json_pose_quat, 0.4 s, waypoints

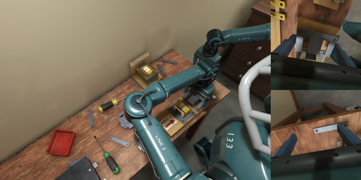R 432 -308 39, 0 0 -100, -100 0 0, 104. L 331 -122 73, 0 0 -100, -100 -3 0, 95. Base. Camera 143 298 787, 47 -28 -84, -61 -78 -9
{"right": {"position": [0.432, -0.308, 0.039], "rotation": [0.000, 0.707, -0.707, 0.002], "gripper": 0.104}, "left": {"position": [0.331, -0.122, 0.073], "rotation": [0.000, -0.719, 0.695, 0.002], "gripper": 0.095}, "base": [0.000, 0.000, 0.000]}

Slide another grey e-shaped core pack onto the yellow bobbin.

{"right": {"position": [0.432, -0.308, 0.040]}, "left": {"position": [0.330, -0.116, 0.063], "rotation": [0.000, -0.704, 0.710, 0.002], "gripper": 0.086}}
